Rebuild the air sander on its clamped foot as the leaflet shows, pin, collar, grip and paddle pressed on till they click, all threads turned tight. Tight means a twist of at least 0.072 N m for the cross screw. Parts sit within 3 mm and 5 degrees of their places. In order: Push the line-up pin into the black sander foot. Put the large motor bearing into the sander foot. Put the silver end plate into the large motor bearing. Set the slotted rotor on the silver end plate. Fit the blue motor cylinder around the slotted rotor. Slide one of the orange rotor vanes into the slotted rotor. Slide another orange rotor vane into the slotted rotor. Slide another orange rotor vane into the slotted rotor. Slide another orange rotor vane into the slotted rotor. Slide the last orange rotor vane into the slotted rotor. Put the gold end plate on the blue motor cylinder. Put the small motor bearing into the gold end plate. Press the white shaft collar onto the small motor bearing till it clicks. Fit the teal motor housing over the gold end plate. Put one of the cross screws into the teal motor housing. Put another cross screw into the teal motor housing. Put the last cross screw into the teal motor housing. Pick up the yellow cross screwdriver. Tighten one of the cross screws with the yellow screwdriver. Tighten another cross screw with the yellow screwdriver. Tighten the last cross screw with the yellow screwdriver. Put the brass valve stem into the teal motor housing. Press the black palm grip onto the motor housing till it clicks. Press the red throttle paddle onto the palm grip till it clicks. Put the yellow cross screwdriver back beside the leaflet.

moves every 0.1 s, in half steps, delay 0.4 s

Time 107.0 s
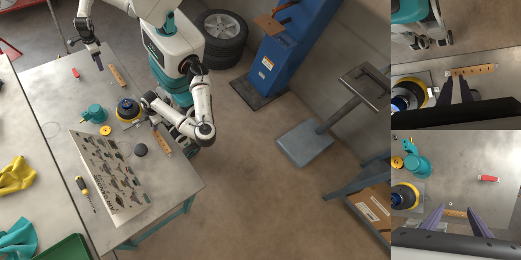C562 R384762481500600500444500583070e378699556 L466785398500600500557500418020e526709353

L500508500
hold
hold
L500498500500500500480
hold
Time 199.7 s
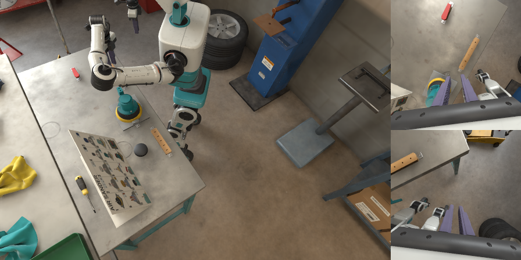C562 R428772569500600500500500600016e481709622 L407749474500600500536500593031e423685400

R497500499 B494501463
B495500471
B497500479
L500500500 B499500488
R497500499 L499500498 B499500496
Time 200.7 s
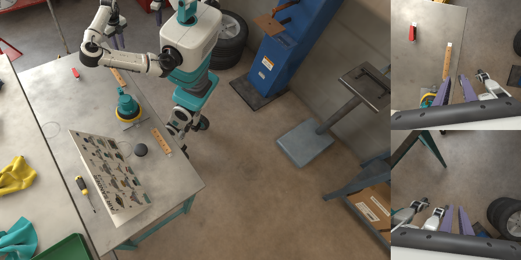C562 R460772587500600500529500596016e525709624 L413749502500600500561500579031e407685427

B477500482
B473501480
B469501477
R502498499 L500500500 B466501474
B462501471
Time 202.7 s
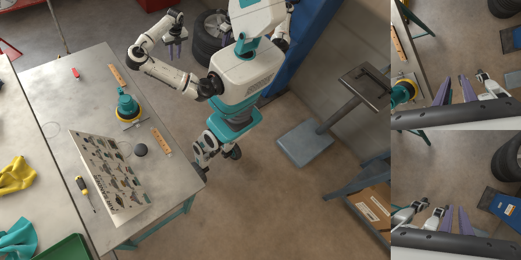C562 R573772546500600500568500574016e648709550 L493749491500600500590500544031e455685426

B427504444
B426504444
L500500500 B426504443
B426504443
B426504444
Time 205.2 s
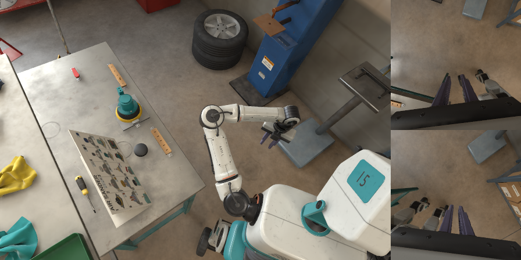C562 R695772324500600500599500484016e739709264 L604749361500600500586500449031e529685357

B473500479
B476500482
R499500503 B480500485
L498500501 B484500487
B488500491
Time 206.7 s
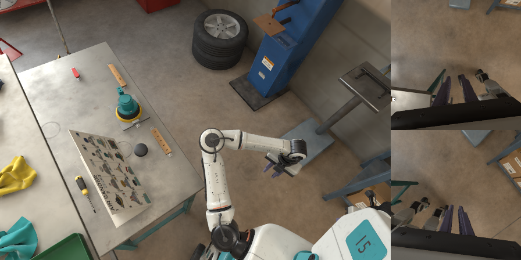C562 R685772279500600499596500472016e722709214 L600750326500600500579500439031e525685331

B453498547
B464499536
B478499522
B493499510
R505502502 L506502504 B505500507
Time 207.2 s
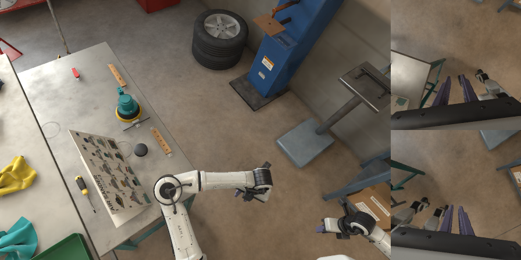C562 R658772270500600500600500492016e708709214 L565749298500600500590500457031e491685288

L504502505 B513500515
B520501527
R496500501 L496500500 B526501538
B532502548
R499502503 B537502556
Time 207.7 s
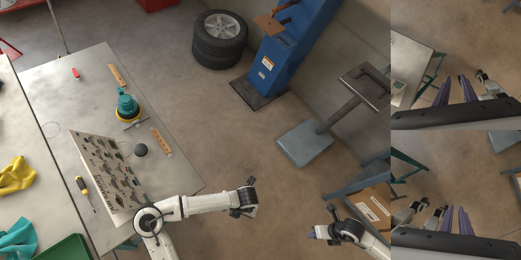C562 R650772267500600500600500500016e703709215 L554749287500600501593500464031e481685271

B542502563
R498500501 B547503569
B550504573
B552504576
R498500501 B552504577
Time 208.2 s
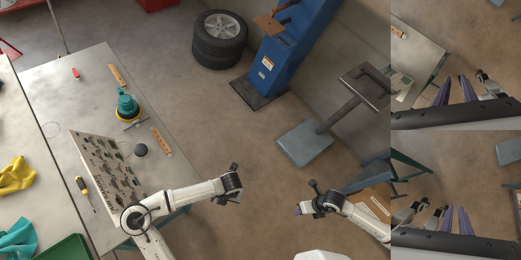C562 R637772293500600500599500516016e699709251 L540749299500600500598500479031e470685271

B552504577
B550503575
B548503571
L499500498 B545503566
B541502560
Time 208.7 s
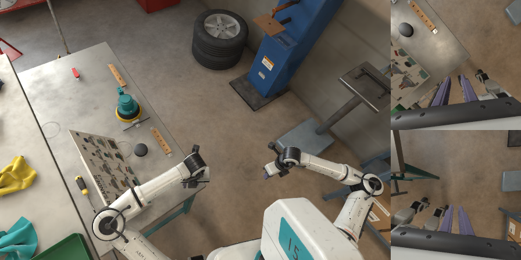C562 R605772335500600500590500543016e676709311 L510749313500600500600500507031e451685266

B535502552
B529501543
R504498499 L502498499 B523501534
B516500523
L503500501 B508500512
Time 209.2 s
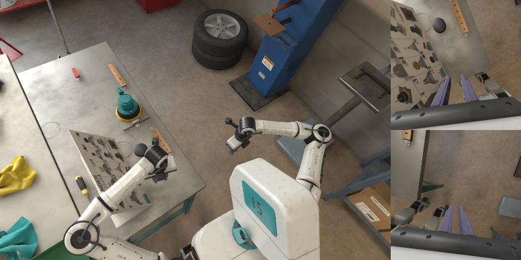C562 R565772364501600500576500565016e640709360 L480749318500600500594500533031e435685257

hold
hold
R502500499
hold
hold
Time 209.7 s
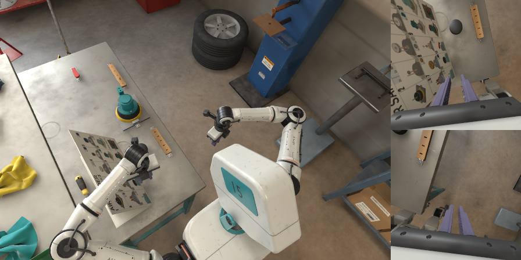C562 R547772373501600500568500573016e621709378 L467750318500600500590500544031e429685252

hold
L500480500
L498454501
L491428499
L478414498499498498503
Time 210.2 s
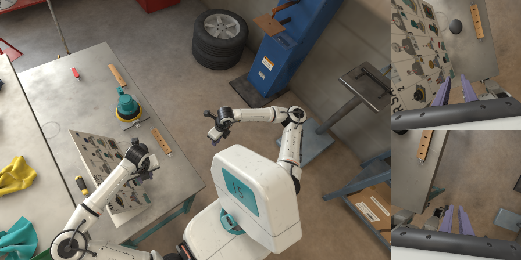C562 R547772373500600500568500573016e622709377 L467750317500600500590500544031e429685252

L445420496500496496500
L412438496502496495504
L393464495504496494500
L386488496504494494500
L384498495503494492500e490516476
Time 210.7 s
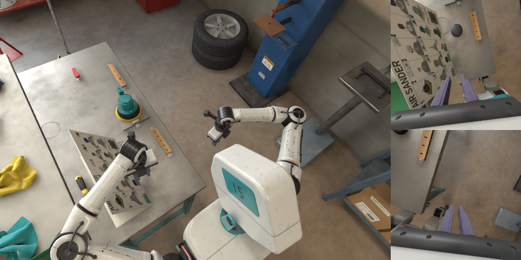C562 R547772373500600500568500573016e622709377 L465735317500600500590499544031e431681251

L382500495504494494504e494510485
L380500496505494496500
L380500496504494494500
L382500495504494494500
L385502497505494496504
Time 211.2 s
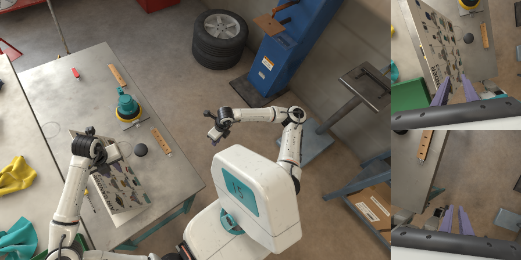C562 R547772373500600500568500573016e622709377 L436726316508600504587491548035e428684243

L400512499503494497500
L416524499504494499500
L427536501502496499500
L442568500502498499500
L460600501
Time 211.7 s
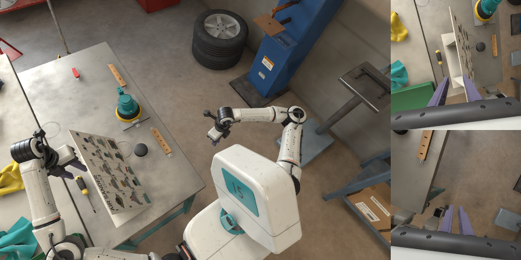C562 R547772373500600500568500573016e622709377 L404725315515598509583483553043e428686248

L475616501501498502500
L492618501
L499618503
L501616502
L501610502
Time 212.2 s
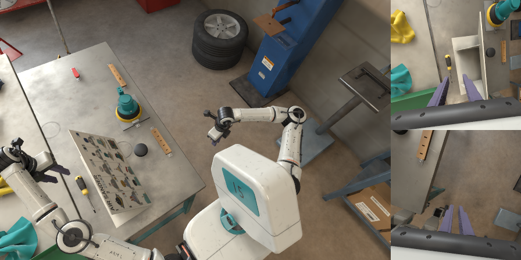C562 R547772373500600500568500573016e622709377 L386741314518598511581479555043e428693258

L500596500
L500570500
L500546500
L500522500
hold
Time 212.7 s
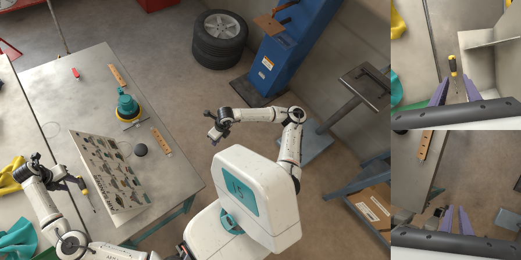C562 R547772373500600500568500573016e622709377 L385773315518598511581479555043e424707252

hold
hold
hold
hold
hold
L503518503507498506500e494496464
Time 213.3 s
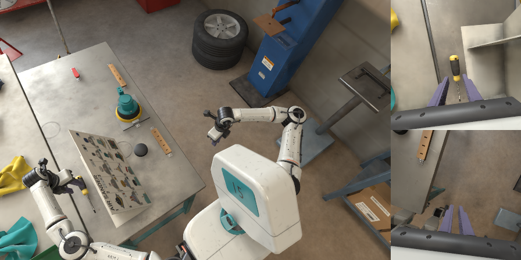C562 R547772373500600500568500573016e622709377 L385784315517598512581479555043e424712252

L507536506515498511500
L509546507514498509500
L508548510511498506500
L506546510
L504536509
L501520504
hold
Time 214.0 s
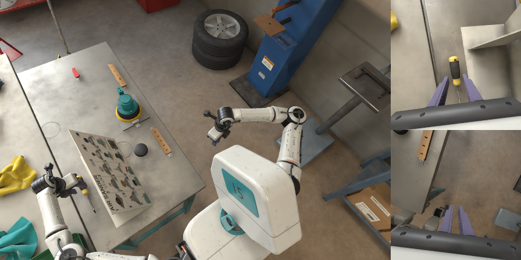C562 R547772373500600500568500573016e622709377 L387792316511597520581480555043e423713243

L500500500
hold
L500500500500500500460
L500500500500500500460
L500500500500500500460
L500500500500500500461
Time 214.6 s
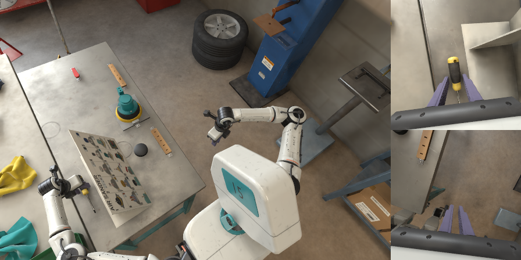C562 R547772373500600500568500573016e622709377 L387798317510597522581479555043e423717243

hold
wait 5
L500480500
L500458500
L500430500
L500410500
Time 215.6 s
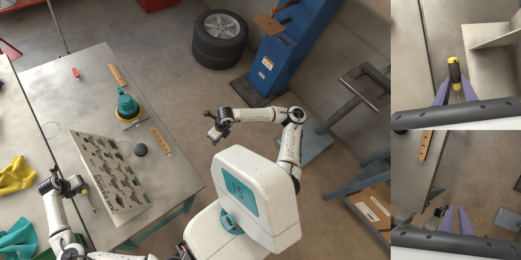C562 R547772373500600500568500573016e622709377 L387798317510597522581479555032e423717243

L500394500
L500386500
L501384502
L501386502
L500386500
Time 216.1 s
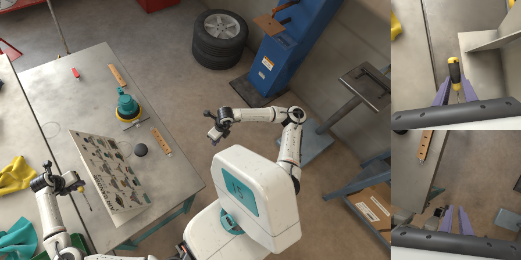C562 R547772373500600500568500573016e622709377 L387781317510597522581479555032e423711240

L502386499
L503386501e514444529
L504386500
L521390498496500501500
L543404494494500502500
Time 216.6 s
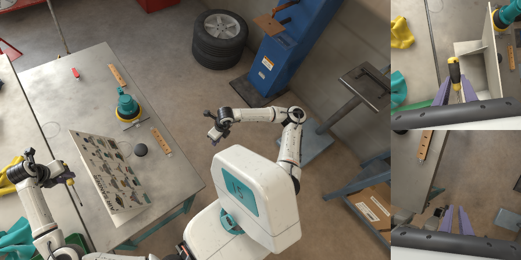C562 R547772373500600500568500573016e622709377 L387749317510597522581479555032e424700242

L571432489493500503500
L595460486491500504500
L610484484489500504500
L614498485488500503500
L614504485487500501500
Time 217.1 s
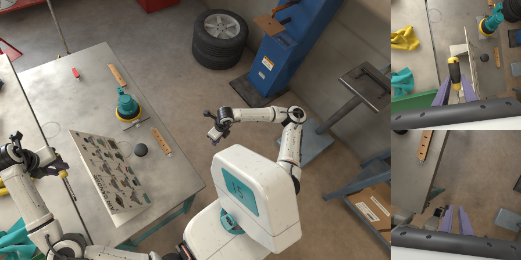C562 R547772373500600500568500573016e622709377 L394721317509598520581482555032e428686248

L614504485490500502500e507480484
L616502484490502502500e512468491
L614502485488502503500e512470504
L604508486490500502500e511478513
L590514488491500499500e510484515
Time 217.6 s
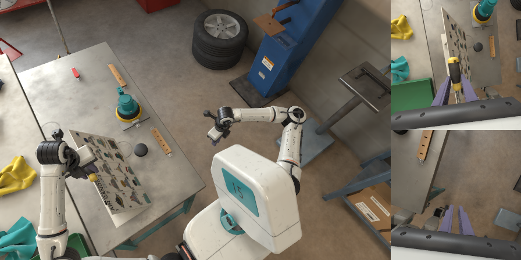C562 R547772373500600500568500573016e622709377 L424718312503600509582492557032e428683239

L557522492493500499500
L525528497
L506522500
hold
L503502501
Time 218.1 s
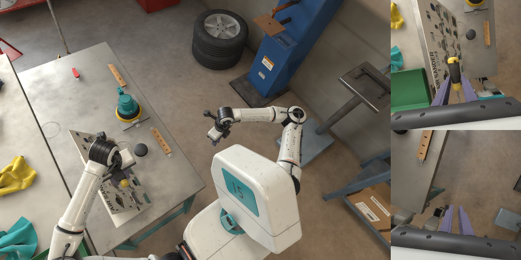C562 R547772373500600500568500573016e622709377 L451719308499600501582500557031e431676239

hold
L500500500 B499500499
B494500496
B485500490
B473500483
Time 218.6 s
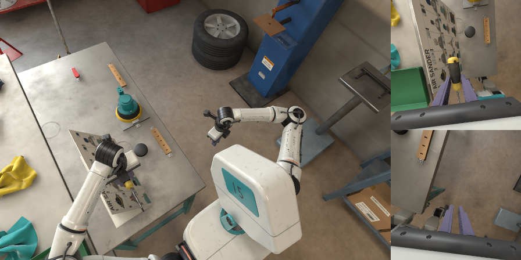C562 R547772373500600500568500573016e622709377 L453723308500600500582500557031e430677239

B462501476
B454501471
L502498499 B447502466
R502500499 B441502462
B437502459
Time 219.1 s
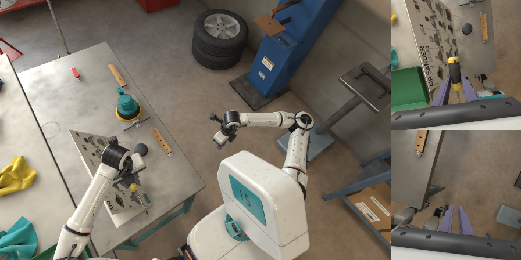C562 R556772367501600500571500571016e629709370 L460723305500600500584500553031e434677238

B435503458
B435503458
B437503459
B441502461
B446502465
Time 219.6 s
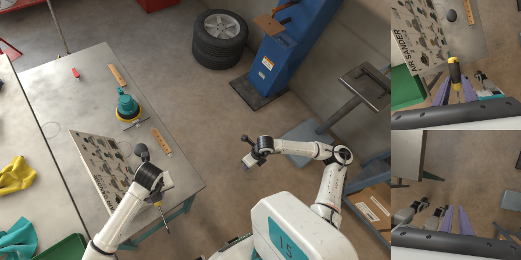C562 R588772338500600500580500560016e659709333 L484723291500600500591500541031e448677229

B454501470
B462501476
B472500482
R497500503 B483500488
B494500494
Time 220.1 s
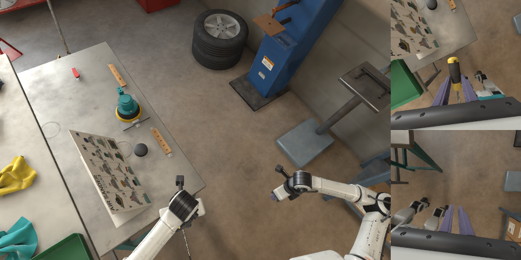C562 R616772304500600500588500548016e686709288 L506723273500600500596500527031e462677217

L497502503 B503500493
B511500484
B518500470
R503502501 B525499458
R503502501 L503500503 B531498448
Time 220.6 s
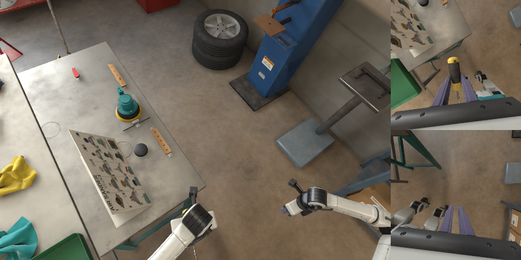C562 R625772292500600500590500543016e695709268 L513723267500600500598500522031e467677212

R503502501 B535498440
B539498433
B542497428
R502500499 L501500502 B544497426
B544497425
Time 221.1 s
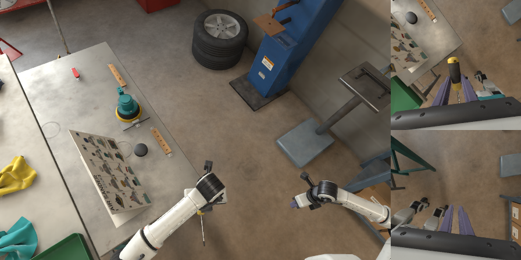C562 R639772299500600500596500529016e704709266 L524723290500600500600500507031e469677238

B543497427
B541497431
B538497437
B533498444
B527499454
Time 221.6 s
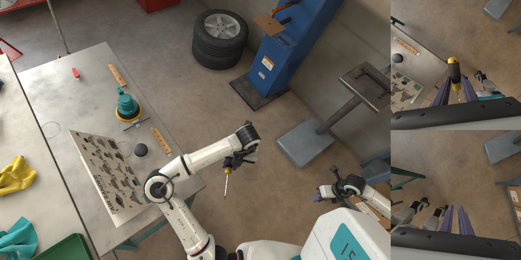C562 R667772305500600500600500501016e720709254 L555723329500600500598500479031e487677292

R497500499 B521500465
L497498497 B514500476
R498500501 B506500488
R498498501 L497498497 B503500499
B504500505
